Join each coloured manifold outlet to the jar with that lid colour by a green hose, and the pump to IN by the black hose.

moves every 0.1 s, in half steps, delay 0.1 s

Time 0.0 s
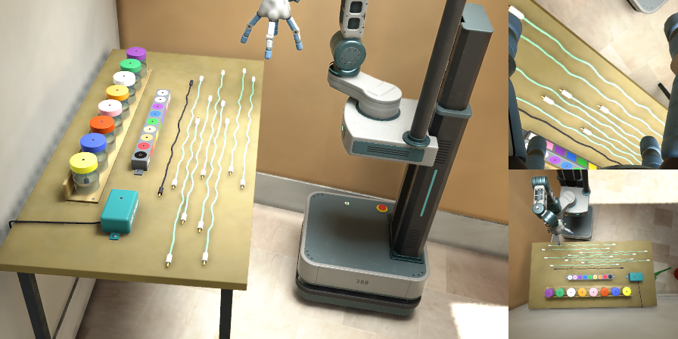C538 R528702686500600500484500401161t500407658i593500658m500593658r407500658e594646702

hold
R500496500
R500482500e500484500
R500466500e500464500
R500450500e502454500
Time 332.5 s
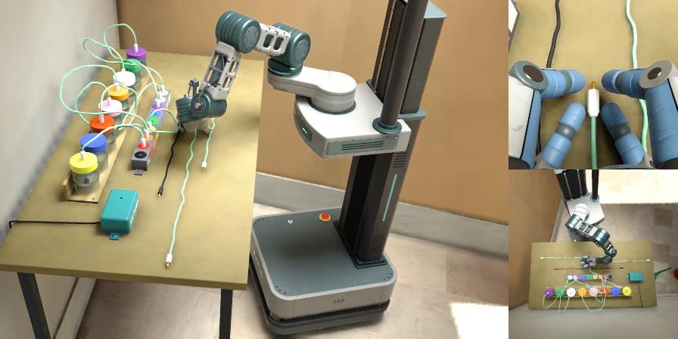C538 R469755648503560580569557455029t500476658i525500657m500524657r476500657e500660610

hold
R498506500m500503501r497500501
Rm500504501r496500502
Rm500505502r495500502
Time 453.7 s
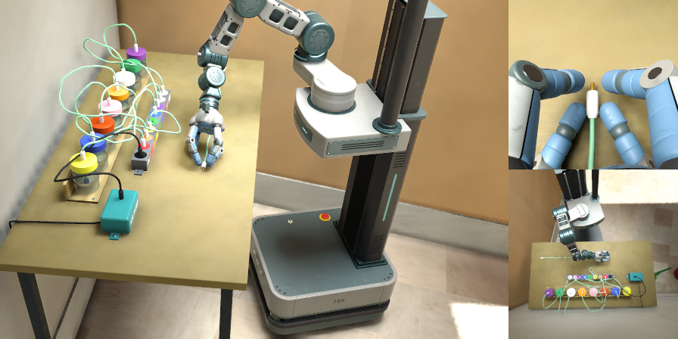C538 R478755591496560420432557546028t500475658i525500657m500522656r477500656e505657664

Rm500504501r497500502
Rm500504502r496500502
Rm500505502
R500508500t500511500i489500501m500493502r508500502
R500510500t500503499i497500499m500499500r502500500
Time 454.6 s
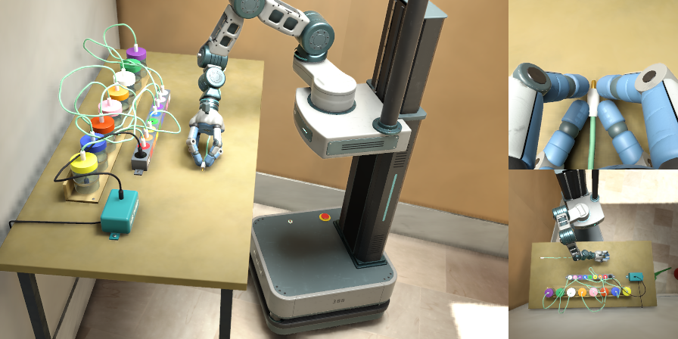C538 R478756591496560420432557546018t500482655i517500655m500518655r482500656e505658664

R502490502
R500476500
R496456502
R493436509
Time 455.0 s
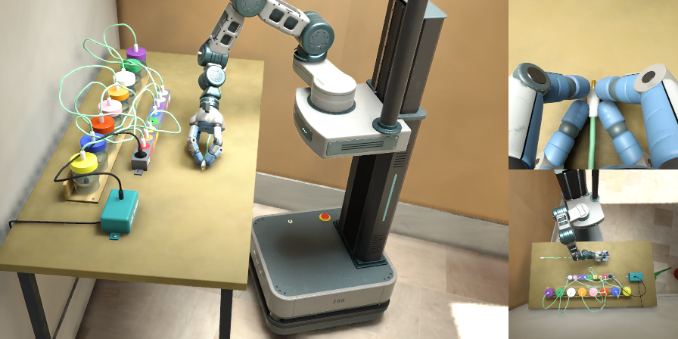C538 R478754591496560420432557546018t500482655i515500654m500519656r482500656e506656664

R491442511
R494468506
R498492500500500500500
hold
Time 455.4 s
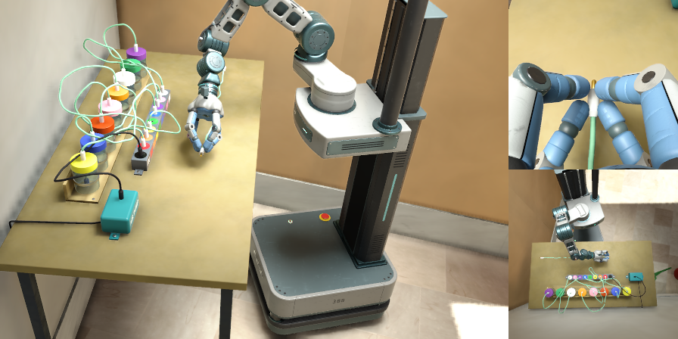C538 R477744593496560420432557546018t500482655i515500654m500519656r482500656e510649667

hold
hold
hold
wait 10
R504522496
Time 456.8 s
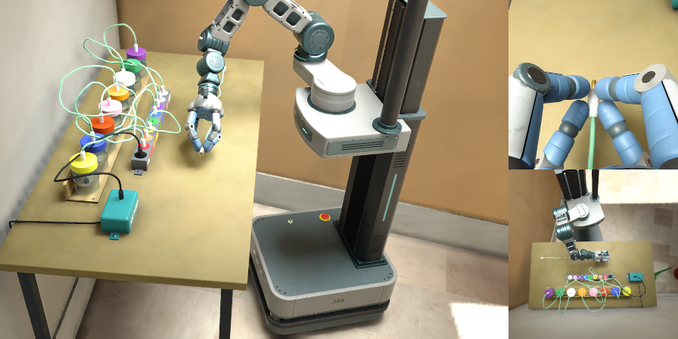C538 R477744592496560420432557547018t500482655i515500654m500519656r482500656e510649667

R508542493
R508556493
R506552496
R504534500
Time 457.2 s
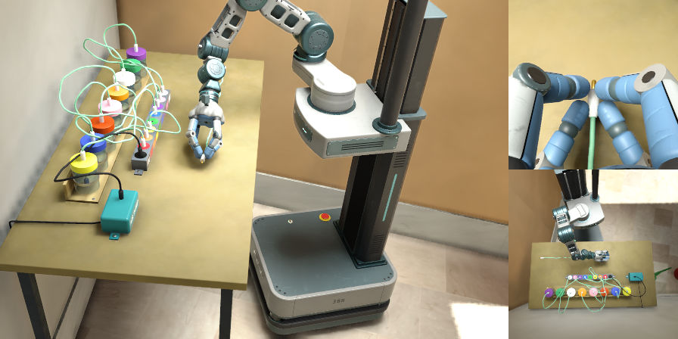C538 R478751591496560420432557546018t500482655i515500654m500519656r482500656e506653665

Re500510500
R500502500
R500500500
hold
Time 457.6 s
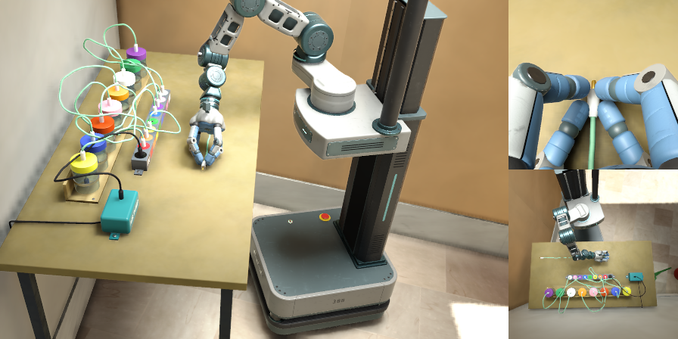C538 R479755591496560420432557547018t500482655i515500654m500519656r482500656e505657664

hold
R500498500t500498501i502500501m500498499r502500499
Rt500495502i506500503m500503501r497500501
Rt500493503i509500504m500506502r494500502
Ri508500503m500506502r494500502
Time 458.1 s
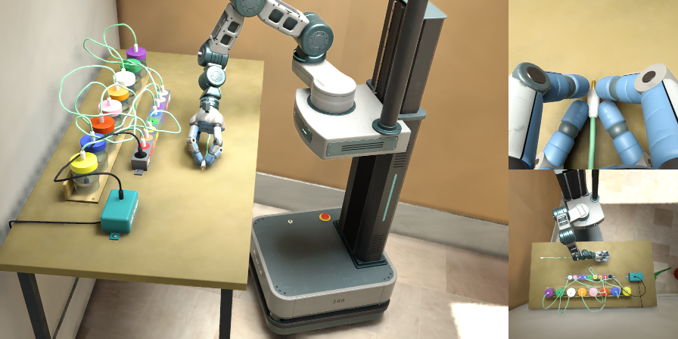C538 R478755591496560420432557547021t500480656i517500655m500520656r480500656e505657664

R500504500t500497501i505500501r495500501
R500506500r498500500
R500508500r498500500
Rr497500501
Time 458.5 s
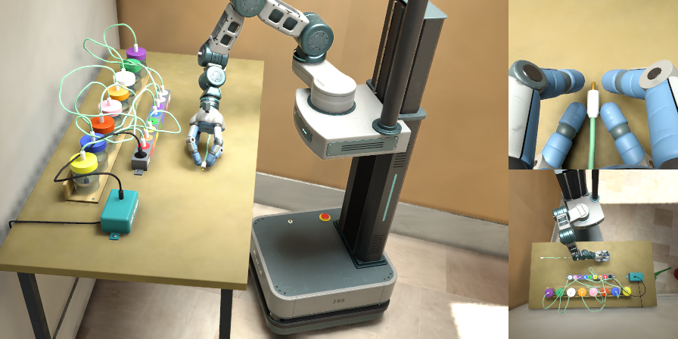C538 R478755591495560420432557546030t500475658i525500657m500523657r477500657e505657664

Rm500504501
Rr496500501
Rm500505501r495500501
Rt500511500i489500500m500491501r509500501
R502510502500504500500t500503499i496500499m500498500r502500500
Rt500506497i491500496m500492497r508500497
R502508500t500503497i493500496m500494496r507500496
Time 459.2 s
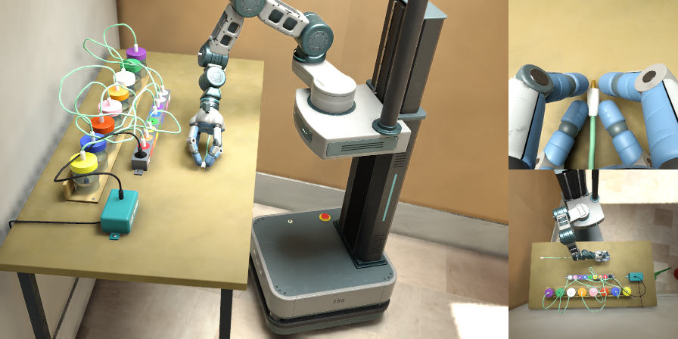C538 R478756591495560420432556547019t500481658i519500657m500519657r481500657e505657664

R500504500m500494497
R500498500
R500488500i499500500
R500476500
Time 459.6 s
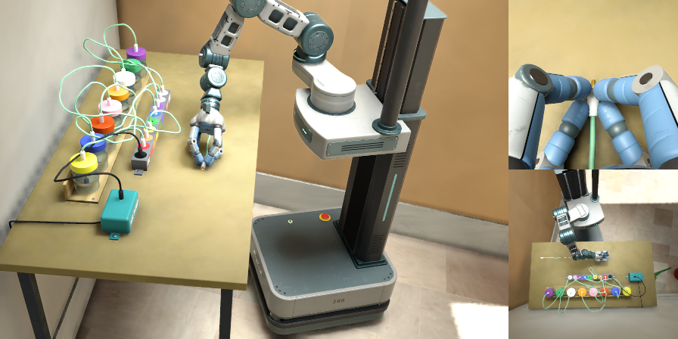C538 R478756591494560420433556548016t500484655i513500654m500519656r482500656e505657664

R498458502
R493440509
R491442511
R494468506
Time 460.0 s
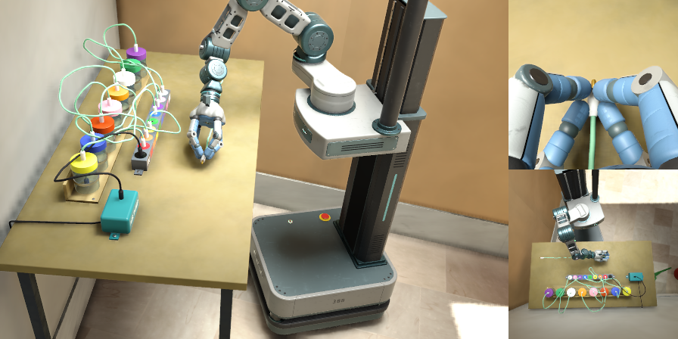C538 R478748592494560420433556548016t500484655i513500654m500519656r482500656e509651666

R498492500
hold
hold
hold
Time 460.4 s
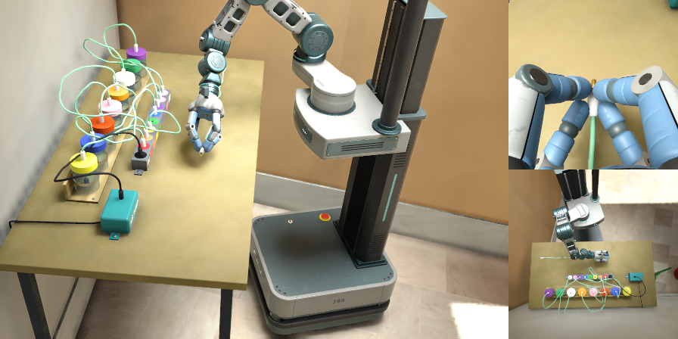C538 R477744593494560420433556548016t500484655i513500654m500519656r482500656e510648667

hold
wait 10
R498486506
R497468514
R492452527502500502500
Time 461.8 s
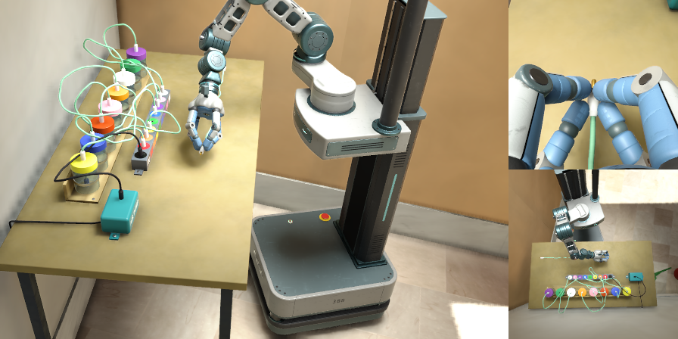C538 R477742593494560420433556548016t500484655i513500654m500519656r482500656e511648667

R489444535505498508500
R483444539512492519500
R479450540516488529500
R477458538520486530500
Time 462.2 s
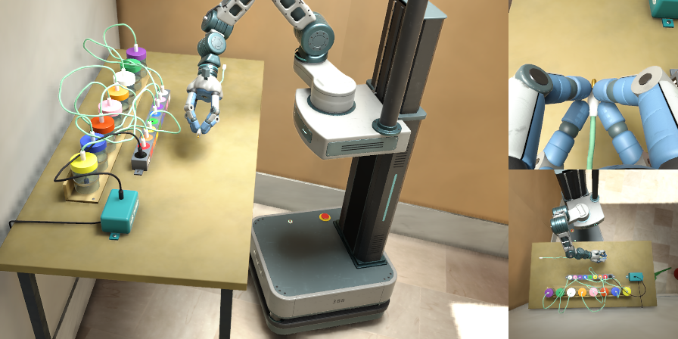C538 R474731601491564423426547548016t500484655i513500654m500519656r482500656e518640672

R479466536521484532500
R479470534521484532500
R478474532520484530500
R478476530522484530500
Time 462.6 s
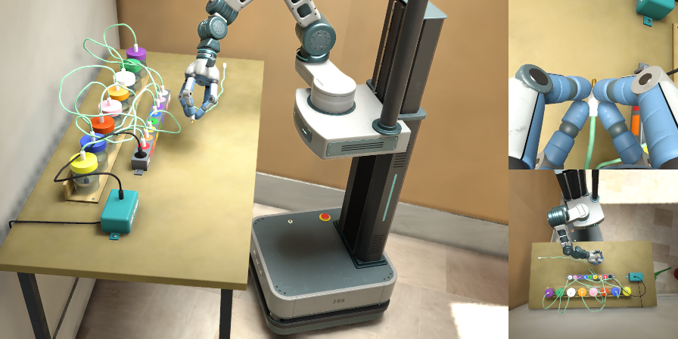C538 R470724609483571432413522544016t500484655i513500654m500519656r482500656e528634674

R478480528522484530500
R478482526524482530500
R478484526524482528500
R478486526524482528500
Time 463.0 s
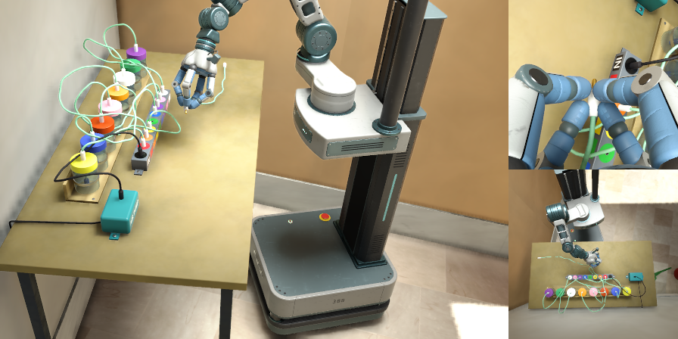C538 R465720615475577442406495534016t500484655i513500654m500519656r482500656e534631675

R478488526526482526500
R476488524526482526500
R474490522526482526500
R474492522526482526500
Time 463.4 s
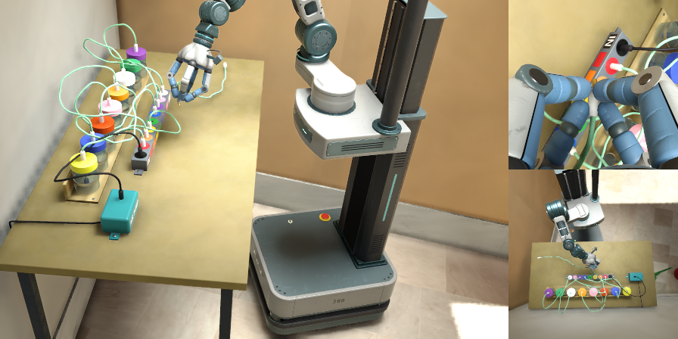C538 R460718620467581453406472519016t500484655i513500654m500519656r482500656e538629674

R474492522528482524500
R472494522530482524500
R472498522530480524500
R472500520530480522500
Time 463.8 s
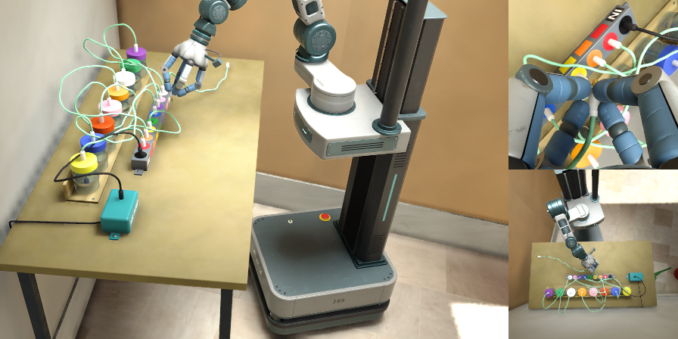C538 R454717626458583464411454498016t500484655i513500654m500519656r482500656e540628673

R470502520530482522500
R467506519530482520500
R470510520532482520500
R467514519532480520500
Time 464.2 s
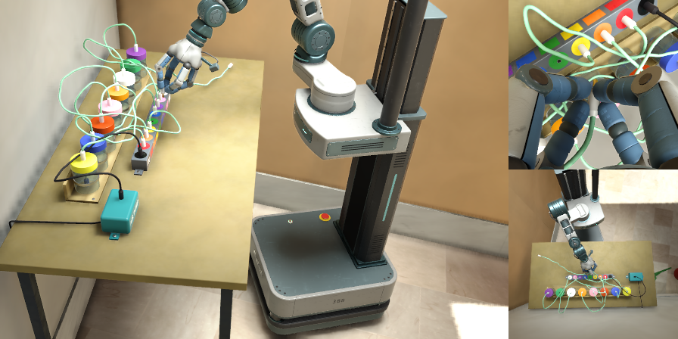C538 R447717630450583476420445475016t500484655i513500654m500519656r482500656e538628671

R469522516531480518500
R473530512533482517500
R479538508533482517500
R486548503533482515500e481528467
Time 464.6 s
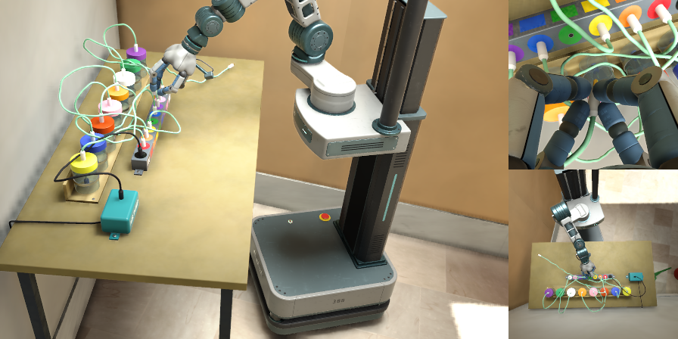C538 R441722634442581487432444452016t500484655i513500654m500519656r482500656e534630667

R492554501533484515500
R498562500531486514500t500501500i499500499m500493497
R500566496527486510500
R500558498516492505500r506500497
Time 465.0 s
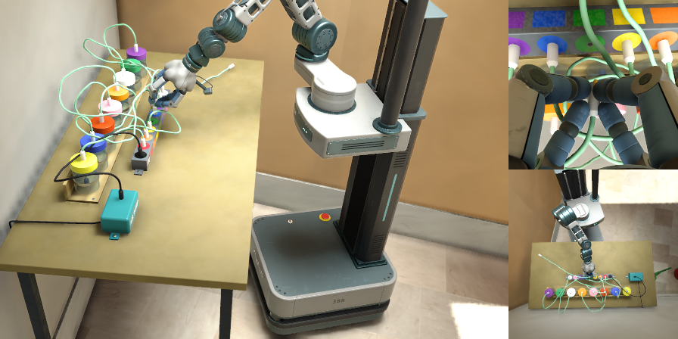C538 R439734634436577498444452432016t500484655i513500653m500519656r482500656e529635660

R502540502
R502522502i501500501
hold
Rm500492497
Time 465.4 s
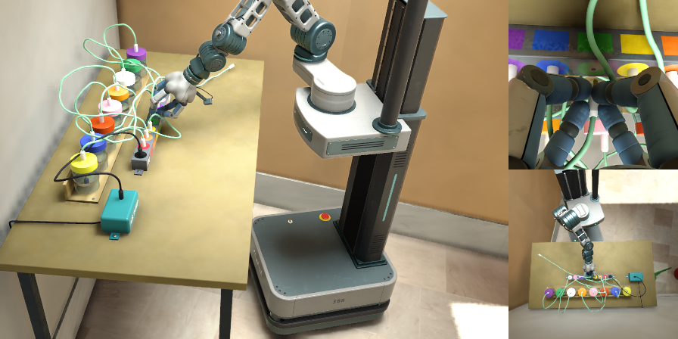C538 R439741634435576500447454429015t500485655i511500652m500519656r482500656e525639655

R500500500
Rt500501500
Ri501500501r507500498
R500504500504500500500
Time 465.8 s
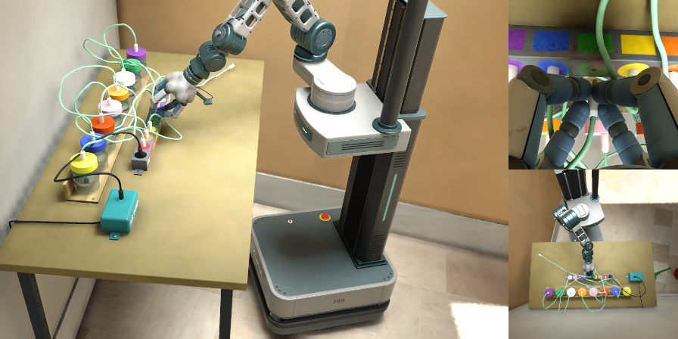C538 R439741634435576500447454429015t500485655i511500653m500519656r482500656e525639655

R498512500510500497500r507500497
R498516498512500497500t500501500i500500501m500491497r507500497
R498516500
R500512500r507500497
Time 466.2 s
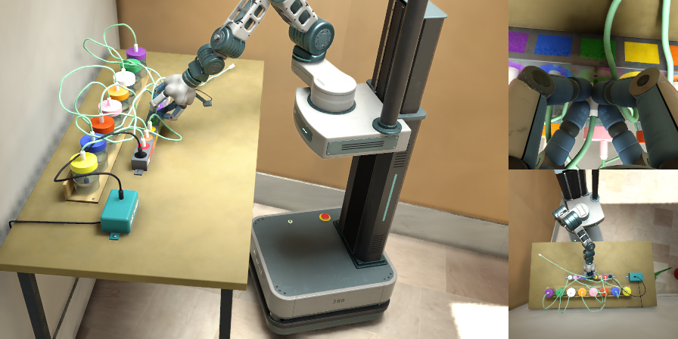C538 R439744634436577504446459426014t500486655i510500653m500519657r483500656e523640653

R500510500t500501500m500491496r508500497
R500510500
Rt500502500i501500500m500490496
Rt500502499i499500500
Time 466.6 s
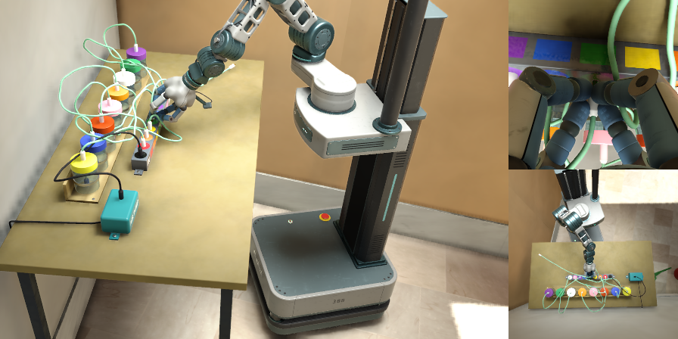C538 R439745635436576505446459427014t500486655i510500653m500519657r483500657e522641652

Rr509500496
hold
hold
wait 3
R500512500t500503499i498500499m500488495r511500495
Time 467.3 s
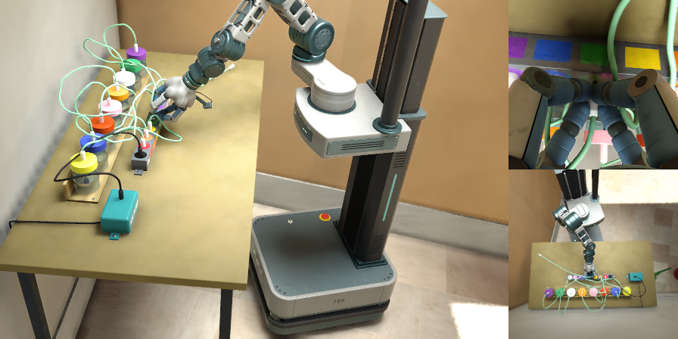C538 R439745635435576504446459427013t500487655i509500653m500519657r483500657e522641652

R500516500t500507497i492500496m500481491r517500492
R500518500t500507496i491500494m500480489r518500490
R500520500t500507496r518500490
Ri492500495
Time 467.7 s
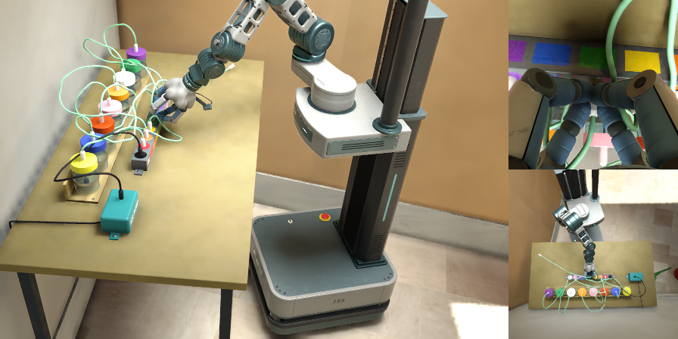C538 R439746634435576504446459427011t500488654i508500652m500518657r484500656e522642652

R500516500
hold
hold
hold
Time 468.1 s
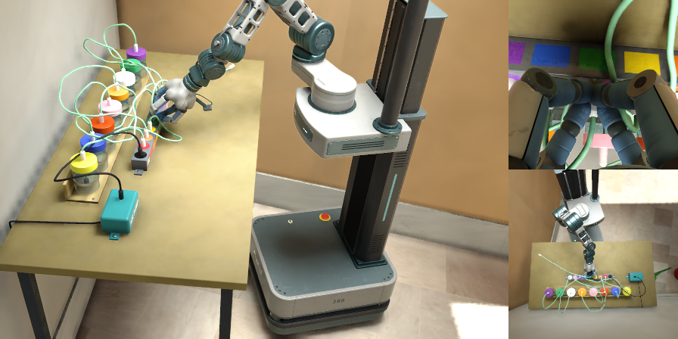C538 R439746634435576504446458427010t500489654i507500652m500518656r484500656e521642651

hold
R498508500t500505498i494500497m500483492r516500492
R496500498502500494500t500498500i503500501m500492496r506500496
R492496499497500488500t500490503i513500505m500503500r495500501
R488492499494500480500t500488503i517500505m500506501r492500501
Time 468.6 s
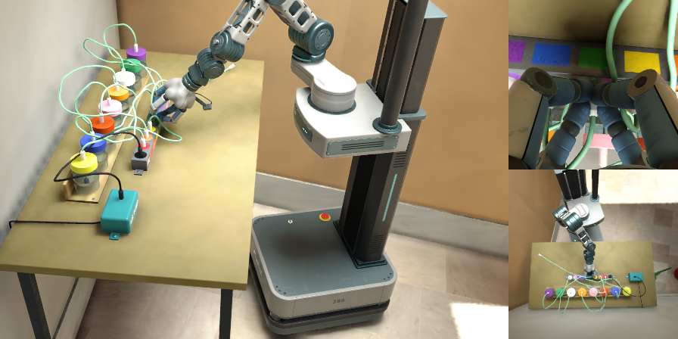C538 R439746634437577504445459427013t500486655i509500653m500519657r483500656e521642652

R488488501492500477500i517500505m500507501r492500501
R488486499492500479500i514500503m500506501r493500501
R492490499495500486500i510500502m500502500r495500501
hold
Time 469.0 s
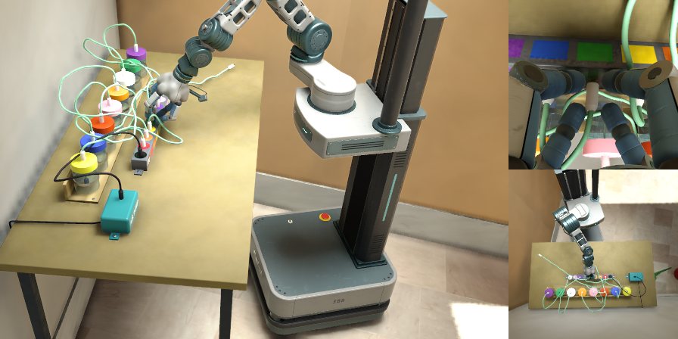C538 R437744634449586500440464429031t500476658i526500658m500526658r475500657e519640656

R498500498500500498500
R500500500i501500501m500499500
hold
Rt500506500i495500500m500494500r505500500
R498504500t500512500i486500499m500488500r512500500
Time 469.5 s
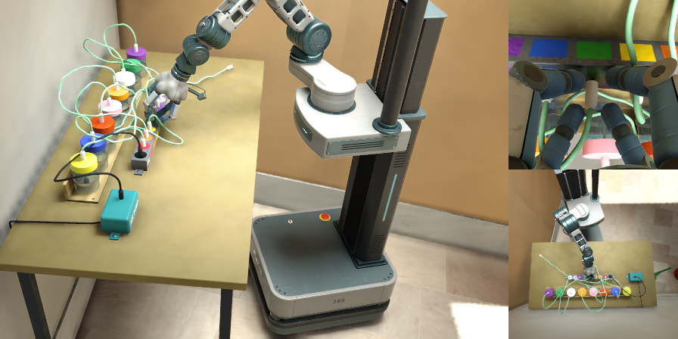C538 R437744634450587500439465429030t500476658i529500658m500525658r474500658e518640656

R498508500t500508500i486500499m500489500r512500500
R500510500t500506500i491500500m500494500r506500500
R502510500i494500500m500500499r499500499
R500514498t500506497i493500496m500489494r512500494
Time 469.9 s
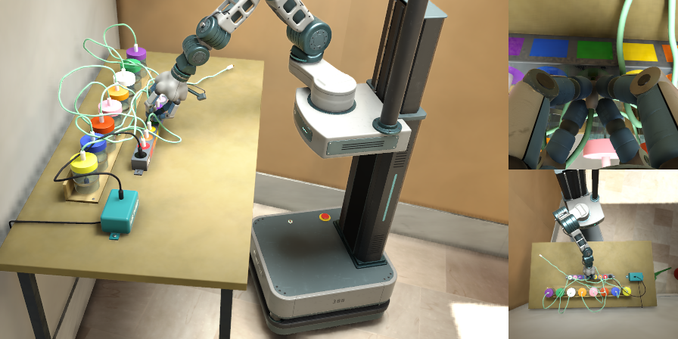C538 R436744634449586500439464429013t500486658i516500658m500517659r480500659e518640656

R500516496t500512494i484500491m500478489r523500489
R500514496t500514491i480500487m500473485r529500485
R502518498t500516490i479500485m500471482r531500482
R502522498t500515491i480500487m500472483
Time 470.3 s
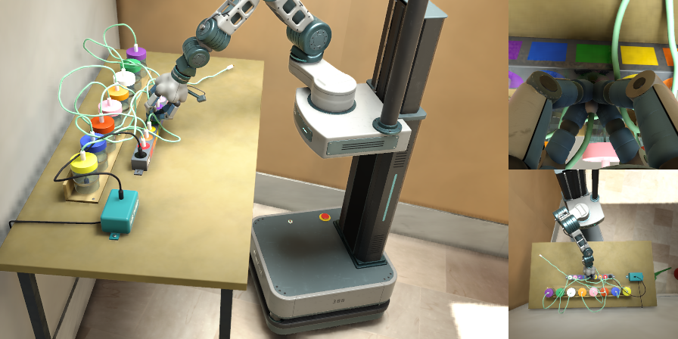C538 R436745634449586500439464429007t500490656i509500655m500515658r482500658e517641656

R502526498t500515491i480500487m500471482
R502530498t500516490i479500485m500470480r532500480
R502532500
R502526500i479500485m500470481r532500480
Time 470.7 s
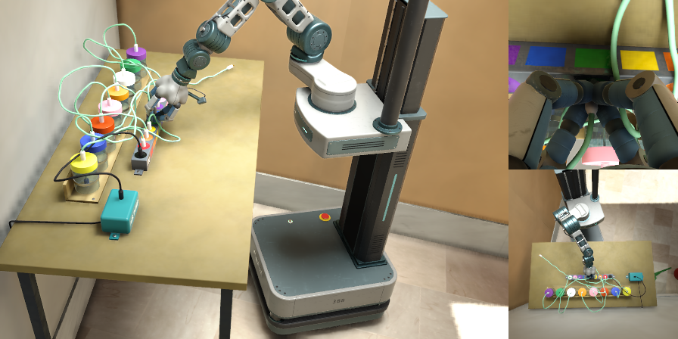C538 R436747634449586500439464429006t500490656i509500654m500515657r482500658e517642655

Rt500518489i477500484m500468479r534500478
Rt500519488i476500482m500466477r536500476
Ri475500482
hold
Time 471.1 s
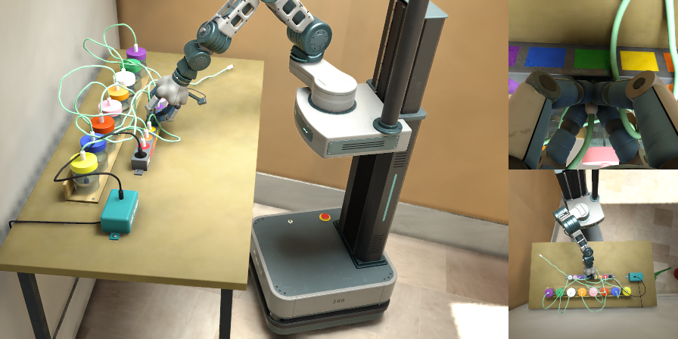C538 R436747634448585500440463429006t500490655i508500654m500515657r482500658e517642655

R500520500
R500508500
R500500500
R500494500
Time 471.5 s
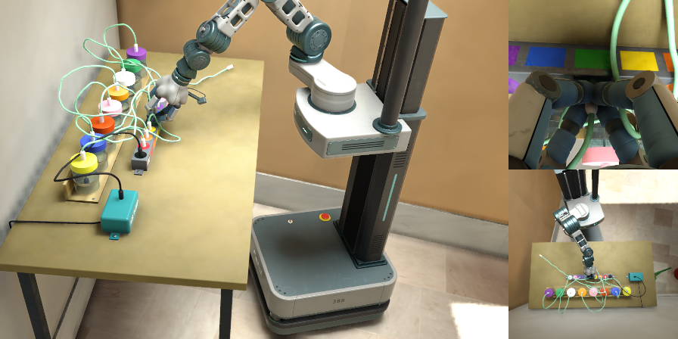C538 R436747634449586500439464429006t500490655i508500654m500515657r482500658e517642655

Ri476500482
R500500498t500517490i479500485m500469480r533500479
R500502500t500516491i480500487m500471482r531500481
Rt500512493i485500490m500476485r526500485
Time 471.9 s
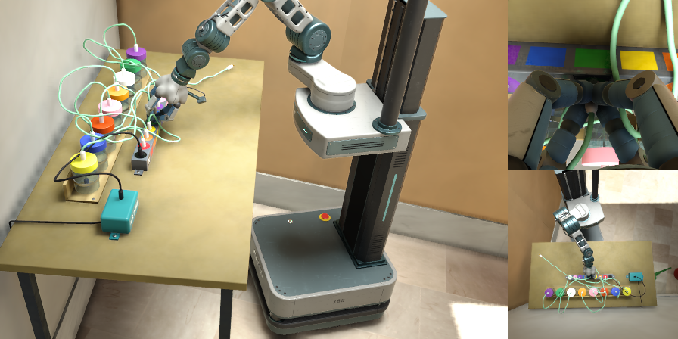C538 R437747634450587500439465429006t500490656i508500654m500515657r482500658e517641655

Ri485500491m500476486
Ri486500491r525500486
Rt500512494
Rm500477487
R498502498t500506496i493500495m500484491r518500490
R498498498t500494500i506500500m500498497r504500496
R504482500t500487502i514500503m500508500r495500499
R514460499t500487502i516500504m500510500r494500499
R522424500504496504500i515500503m500510500r494500499e550466518
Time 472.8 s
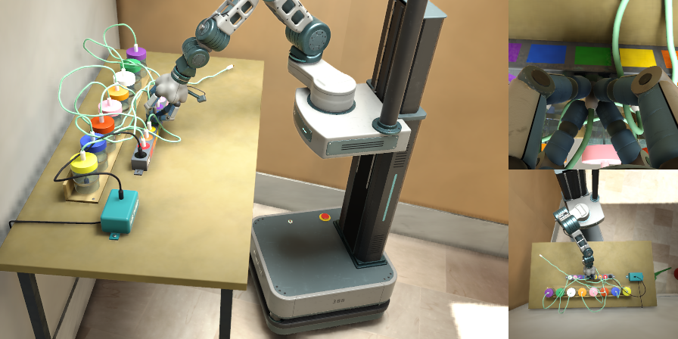C538 R437745634450587500439465429019t500481657i517500655m500519657r479500657e517641656

R522398502509494507500i511500502m500504500r494500500e564460523
R525380506515490509500e572456526
R529376516519486509500i499500500
R539392541523484508500i496500500r501500500
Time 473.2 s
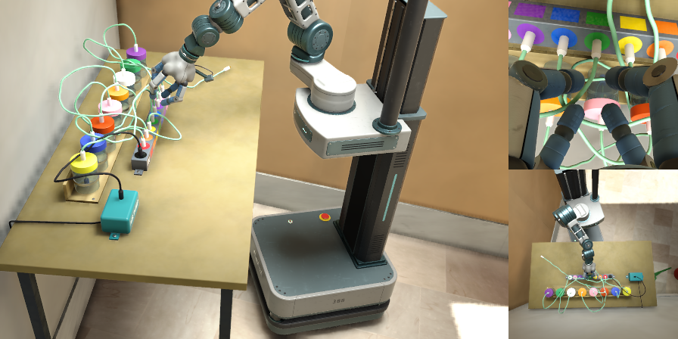C538 R442723635446584503445467423031t500475658i529500658m500525657r473500657e530633660

R550416572526484504500r502500500
R558450598530482500500
R559480612532482493500
R557500618535482485500
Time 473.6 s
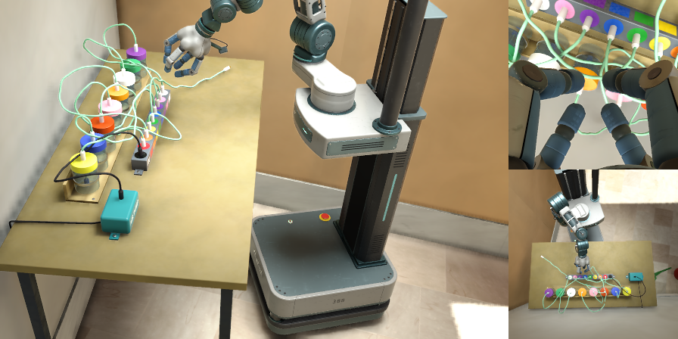C538 R453708650443581511456482412031t500475658i525500658m500525657r475500657e545626670

R556508620536482479500
R554516620538482471500
R551522618539484463500
R545526615539484455500
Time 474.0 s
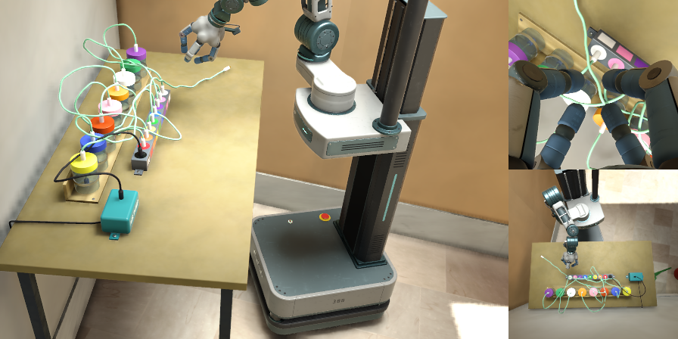C538 R465710676454585526468511406031t500475658i525500658m500525657r475500657e555624677

R541532613536486451500
R537536609534488445500
R534538604532490443500
R530542600529492441500
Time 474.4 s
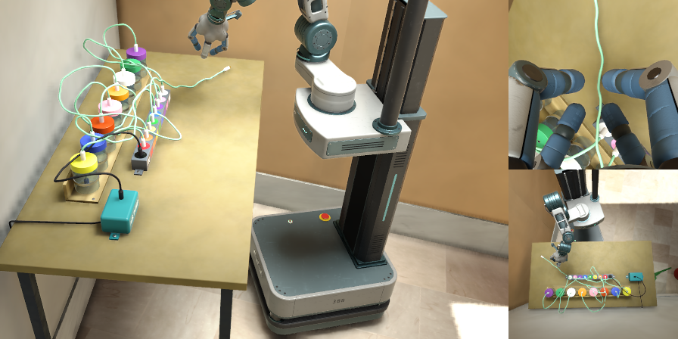C538 R474717699483588544488542410031t500475658i525500658m500525657r475500657e548625676

R528546600527494440500
R526554600527496438500e373560490
R524562598525496438500
R526572596521498440500
